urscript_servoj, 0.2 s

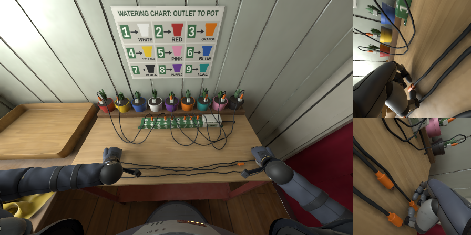R joints -32 55 1 131 2 -66 31, 369 -418 -2, 4 -47 -88, 100 6 2, 9, tips 17 30 106, 18 64 107, 6 44 73, -10 40 66, -21 39 59. L joints 44 63 -94 133 -2 -99 70, 366 329 0, 1 59 -81, -100 -2 -2, 9, tips 17 -30 106, 18 -64 107, 7 -43 74, -10 -40 66, -21 -39 60. Torso joints 683. Base. Head 0 48. Camera 128 0 593, 67 0 -74, 0 -100 0
servoj([-0.5550, 0.9643, 0.0144, 2.2791, 0.0295, -1.1473, 0.5387]) # right
rq_move(232) # right
set_thumb([0.017, 0.030, 0.106]) # right
set_index([0.018, 0.064, 0.107]) # right
set_middle([0.006, 0.044, 0.073]) # right
set_ring([-0.010, 0.040, 0.066]) # right
set_little([-0.021, 0.039, 0.059]) # right
servoj([0.7732, 1.0991, -1.6381, 2.3292, -0.0312, -1.7324, 1.2192]) # left
rq_move(232) # left
set_thumb([0.017, -0.030, 0.106]) # left
set_index([0.018, -0.064, 0.107]) # left
set_middle([0.007, -0.043, 0.074]) # left
set_ring([-0.010, -0.040, 0.066]) # left
set_little([-0.021, -0.039, 0.060]) # left
set_torso([0.683])
set_base([0.000, 0.000, 0.0000])
set_head([-0.0016, 0.8374])

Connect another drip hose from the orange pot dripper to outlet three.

servoj([-0.5529, 0.9632, 0.0099, 2.2760, 0.0303, -1.1486, 0.5378]) # right
rq_move(255) # right
set_thumb([0.018, 0.039, 0.102]) # right
set_index([0.019, 0.055, 0.104]) # right
set_middle([0.006, 0.044, 0.071]) # right
set_ring([-0.010, 0.040, 0.063]) # right
set_little([-0.021, 0.039, 0.057]) # right
servoj([0.7707, 1.0995, -1.6408, 2.3263, -0.0313, -1.7282, 1.2203]) # left
rq_move(244) # left
set_thumb([0.017, -0.034, 0.106]) # left
set_index([0.018, -0.060, 0.108]) # left
set_ring([-0.010, -0.040, 0.065]) # left
set_base([0.000, 0.000, -0.0004])
